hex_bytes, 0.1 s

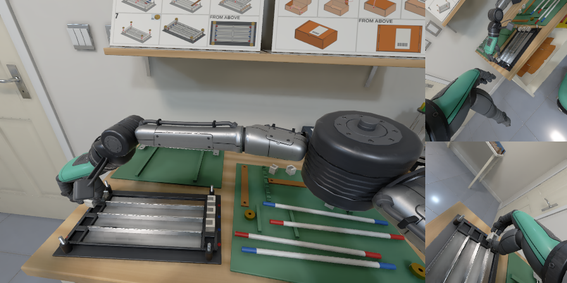R -275 323 292, -14 98 16, -99 -15 3, 13, tips 15 32 124, 23 61 125, 6 60 125, -10 42 56, -22 42 51. L -403 186 47, -1 100 0, -42 -1 -91, 96, tips 15 12 123, 21 -106 124, 4 -106 125, -13 -107 122, -28 -104 102. Base. Head -6 14. Camera 1196, 1 49 87, 100 -3 0

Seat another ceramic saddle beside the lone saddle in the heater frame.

800800800800800800FFD800800800800800800800800800800800800800800800800800800800800800000800800800800800800800800800800800800800800800800800800800800
